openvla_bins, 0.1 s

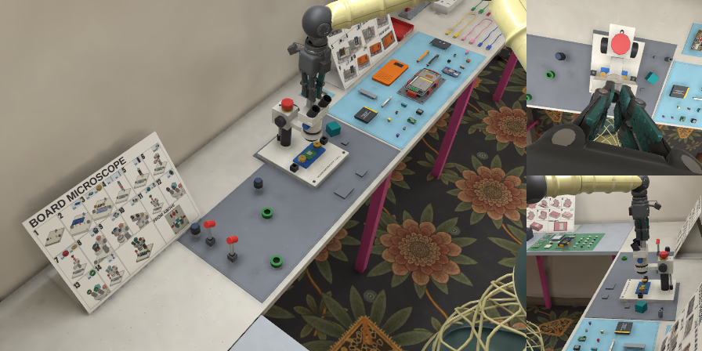R 145 -249 1506, 0 68 73, 73 -49 47, 12. Camera 1204, 0 -68 -73

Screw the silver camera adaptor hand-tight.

128 128 128 128 129 128 43
